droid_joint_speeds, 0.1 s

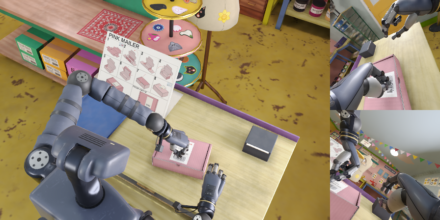R joints 63 66 -112 132 -61 -68 119, 486 -182 1000, 84 21 -50, 49 14 86, 18, tips 15 30 124, 24 63 125, 6 63 125, -10 40 66, -21 39 59. L joints 101 25 -117 105 73 -35 36, 503 -12 950, -2 3 -100, -58 82 4, 0, tips 15 -46 122, 25 -49 125, 5 -50 124, -10 -42 59, -22 -41 53. Torso joints 722. Base. Camera -199 -405 2190, 54 35 -76, 56 -83 1

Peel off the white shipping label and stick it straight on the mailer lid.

[0.00, -0.02, 0.01, -0.02, 0.02, 0.01, 0.00, 0.81, 0.000, 0.000, 0.000, 0.000, 0.000, 0.000, 0.000, 0.000, 0.000, 0.000, 0.000, 0.000, 0.000, 0.000, 0.000, 0.32, 0.52, 0.00, 0.25, 0.57, -0.07, -0.62, 0.78, -0.003, 0.093, 0.013, 0.003, -0.069, 0.007, 0.004, -0.047, 0.006, 0.000, 0.000, 0.000, 0.000, 0.000, 0.000, 0.001, 0.000, 0.000, 0.00]
